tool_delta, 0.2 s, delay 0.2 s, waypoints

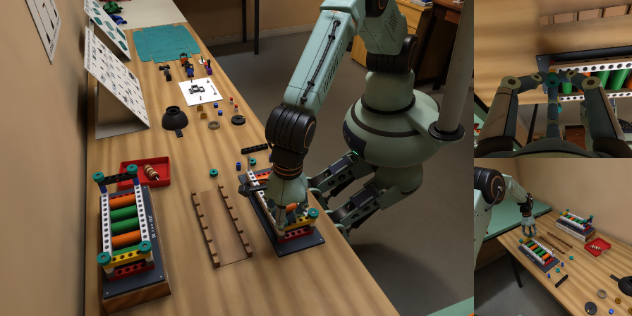R 89 603 507, 0 100 0, 30 0 96, 19, tips 0 -19 146, 15 8 146, -14 8 146. Base. Camera 683, -2 64 77, 100 3 0

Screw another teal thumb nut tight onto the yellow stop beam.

R500500500500500497487t500499500i501500500m499500500 B500500500
